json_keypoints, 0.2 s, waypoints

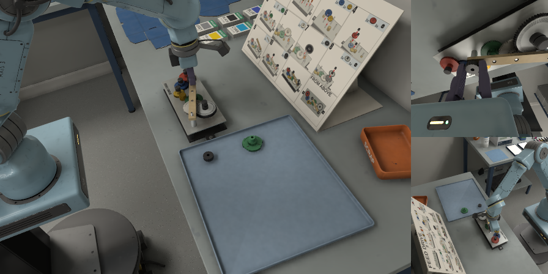R 553 -4 85, 1 1 -100, -23 -97 -1, 24. Base. Camera 396 -674 589, 16 67 -73, 92 -36 -12
{"arm": {"points": [551.4, -5.1, 205.1, 557.7, 17.3, 85.4, 547.5, -25.2, 84.9]}, "base": [0.0, 0.0, 0.000]}

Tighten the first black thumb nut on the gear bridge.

{"arm": {"points": [550.4, -6.1, 205.1, 556.4, 12.6, 85.3, 546.9, -22.6, 84.9]}, "base": [-0.1, 0.0, 0.000]}
